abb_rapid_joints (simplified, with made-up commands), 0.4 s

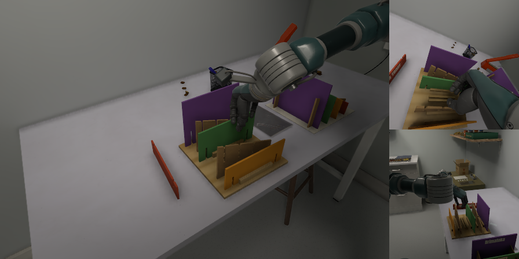R joints 118 76 -125 134 -127 89 -64, 437 -312 159, 9 7 -99, 57 -82 -1, 16, tips 15 31 124, 21 62 126, 4 62 126, -13 63 122, -28 65 110. Torso joints 622. Base. Camera 293 201 544, 37 -70 -61, -89 -45 -4
MoveAbsJ [118.0,76.5,-124.9,133.6,-127.0,89.3,-63.6], v10, fine, tool0;
g_MoveTo 16.4;
Set_thumb [15.4,31.1,124.5];
Set_index [21.0,62.4,125.6];
Set_middle [4.2,62.4,125.7];
Set_ring [-12.8,62.9,121.5];
Set_little [-28.1,65.4,109.6];
Set_torso [622.3];
Set_base [0.0,0.0,0.0];

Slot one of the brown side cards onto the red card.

MoveAbsJ [114.7,104.3,-122.3,134.8,-130.6,72.0,-113.2], v300, fine, tool0;
g_MoveTo 16.3;
Set_thumb [15.4,30.5,124.4];
Set_index [21.0,62.2,125.6];
Set_middle [4.2,61.7,125.7];
Set_ring [-12.8,63.0,121.5];
Set_little [-28.0,65.4,109.6];
Set_base [-0.1,0.0,0.0];
